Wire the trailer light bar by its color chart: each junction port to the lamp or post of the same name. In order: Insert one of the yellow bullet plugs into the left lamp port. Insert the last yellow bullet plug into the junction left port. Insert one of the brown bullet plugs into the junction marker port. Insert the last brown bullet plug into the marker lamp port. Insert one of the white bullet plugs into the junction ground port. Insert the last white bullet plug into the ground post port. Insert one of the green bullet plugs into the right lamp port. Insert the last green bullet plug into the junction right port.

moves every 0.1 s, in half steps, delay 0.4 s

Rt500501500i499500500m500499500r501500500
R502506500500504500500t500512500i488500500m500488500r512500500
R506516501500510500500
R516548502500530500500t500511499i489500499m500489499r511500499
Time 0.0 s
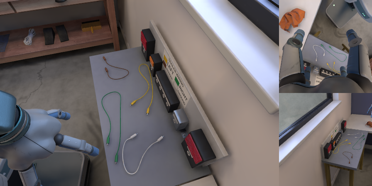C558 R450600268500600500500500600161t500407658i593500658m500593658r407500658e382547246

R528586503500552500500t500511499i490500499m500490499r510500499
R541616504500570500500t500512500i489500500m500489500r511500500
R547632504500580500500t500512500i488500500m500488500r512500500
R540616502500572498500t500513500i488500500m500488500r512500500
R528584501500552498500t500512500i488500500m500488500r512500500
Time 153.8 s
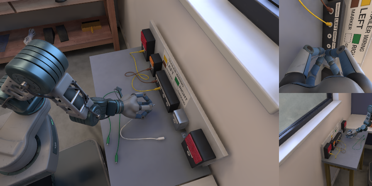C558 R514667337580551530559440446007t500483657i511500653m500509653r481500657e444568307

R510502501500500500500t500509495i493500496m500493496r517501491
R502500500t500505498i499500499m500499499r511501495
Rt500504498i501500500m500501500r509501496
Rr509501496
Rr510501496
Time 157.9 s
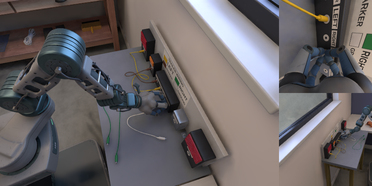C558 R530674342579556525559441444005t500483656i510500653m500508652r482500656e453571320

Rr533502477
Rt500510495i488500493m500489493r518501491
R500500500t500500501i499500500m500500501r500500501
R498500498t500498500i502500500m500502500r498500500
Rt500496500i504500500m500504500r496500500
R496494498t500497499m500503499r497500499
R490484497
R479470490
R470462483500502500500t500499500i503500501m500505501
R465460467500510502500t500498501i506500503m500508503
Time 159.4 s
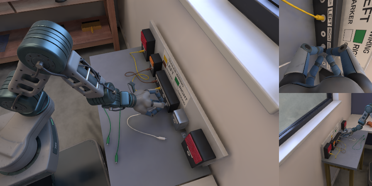C558 R524666338580556522557441442020t500477657i517500654m500516654r477500657e445564318

R482542415499532506500
R496538440498522504500
R507526463498512502500m500501500
R508516481
R507508491
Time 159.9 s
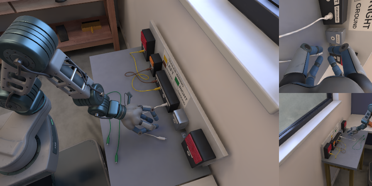C558 R514669312579561496539444427029t500476657i524500657m500523657r476500657e439561316

hold
hold
hold
hold
hold
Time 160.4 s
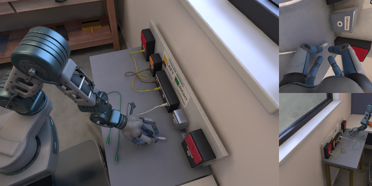C558 R515676302577563487532445423030t500476657i524500657m500524657r475500657e445566314

R524504502
R549510504502500500500
R555516503
R542520502
R524520502
R508520501
R500512500
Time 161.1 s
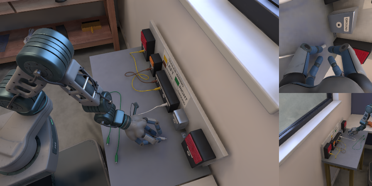C558 R520677302577563487532445423030t500476657i524500657m500524657r475500657e448567314

hold
hold
R498504500t500503501i496500500m500496500r503500501
hold
R498504500t500504500i495500500m500496500r503500500
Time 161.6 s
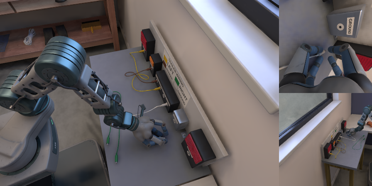C558 R526681303577563487532445423029t500476657i524500657m500524657r477500657e453572314

R498504500t500503500i496500500m500496500r503500500
Rt500502499i497500499m500497499r503500499
hold
R500504500
R498504500500500502500
R496504496500506502500
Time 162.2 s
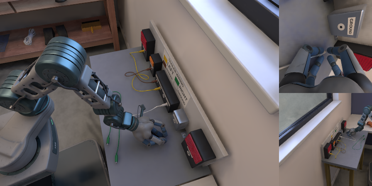C558 R526682303577563487532445423021t500481657i519500657m500520657r480500657e453573314

R491504491500514502500
R484504479500530502500
R477504470500546502500
R471504465498554500500
R468504461498556500500
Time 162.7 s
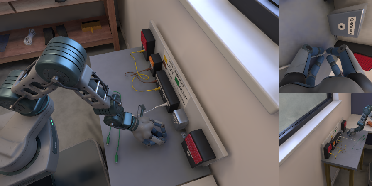C558 R526682302576563486531445422018t500481657i517500656m500518656r481500657e453573315

R464504461498556500500
R460504462498556500500
R456504462498554500500
R452504462498554502500
R449504467498552502500
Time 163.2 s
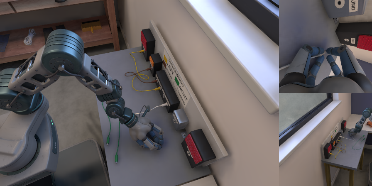C558 R520682294566563459500446416018t500481657i517500656m500518656r482500657e449577327

R443504473498550502500
R440504481500550502500
R439504490500548502500
R442504501498542502500
R445504515498536502500
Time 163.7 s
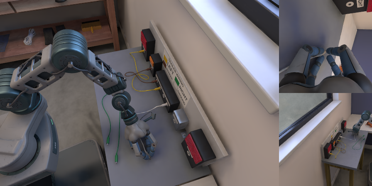C558 R508682284539563433460446426018t500481657i517500656m500518656r482500657e450582334

R453504531500528502500
R462504542500518500500
R469502551500512502500
R477502554500508502500
R486504541
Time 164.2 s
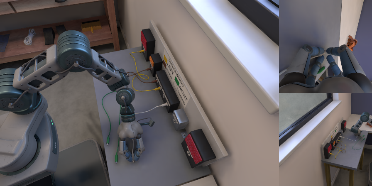C558 R492682283509563423435445448018t500481657i517500656m500518656r482500657e451585338

R490502527
R493494515
R495488507
R490488505
R480492506
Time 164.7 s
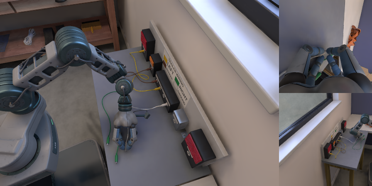C558 R485682294501563422430445455018t500481657i517500656m500518656r482500657e447587346

R471496507
R467498507
R474502506
R484504505
R494506503
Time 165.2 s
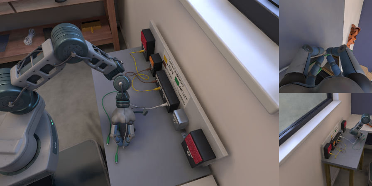C558 R482680297501563422430445455018t500481657i517500656m500518656r481500657e444585347

R498506500
hold
hold
hold
Ri501500500m500501500r501500499
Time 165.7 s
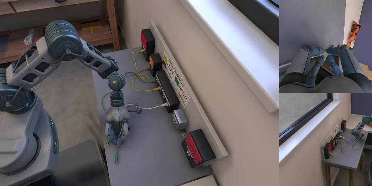C558 R477680299501563422430445455018t500481657i517500656m500518656r481500657e441584348

Rt500498500i504500500m500503500r499500499
Rt500496500i506500501m500506501r496500500
Rt500495500i506500501r495500500
Rt500496501m500504501r496500501
hold
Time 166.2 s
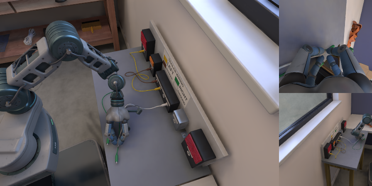C558 R476681299501563422430445455019t500481657i518500656m500518656r481500657e441584348

hold
R500502500498502500500
R500504500496502500500
R500506502494502501500
R500506500496502500500
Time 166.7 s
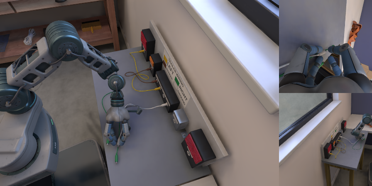C558 R476681299501563422430445455030t500475658i524500657m500524657r476500657e441584348

Rt500499500
hold
Rr498500501
Rt500498501
R500504500500502500500t500503501i495500500m500495500r503500501
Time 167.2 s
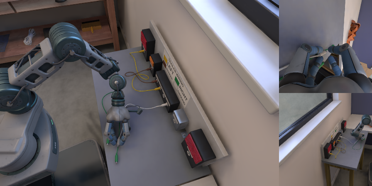C558 R477681299500560420429444458029t500477657i524500657m500524657r477500657e442587350

R502504500500504500500
R502504500500506500500t500504500i495500500m500495500r504500500
R502504500t500499500i495500500m500495500r499500500
R502504502500502500500t500502499i497500499m500497499r503500499
Rt500507497i491500495m500491495r510500495
